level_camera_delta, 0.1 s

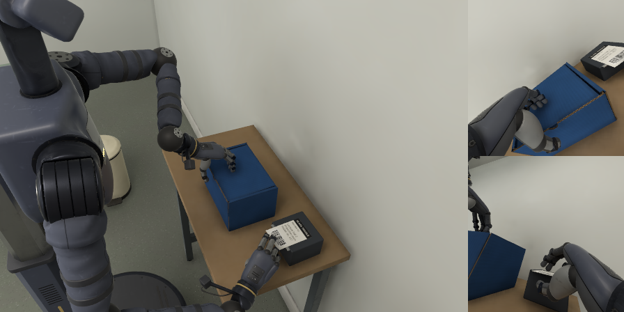R 90 880 618, 31 37 88, 46 -87 21, 27, tips 15 26 124, 23 68 125, 7 67 125, -10 40 66, -22 39 59. L -46 813 840, 16 98 7, -91 17 -38, 74, tips 15 -3 124, 21 -92 126, 4 -91 126, -13 -92 122, -27 -91 108. Base. Camera 1738, 0 66 75, 100 0 0

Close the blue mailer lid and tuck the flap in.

R518500509500501500492t500503500i500496500m500495500r500500500l500500500 L501471504499504498477t500487501i500511500m500512500r500511500l499512501 B500500500
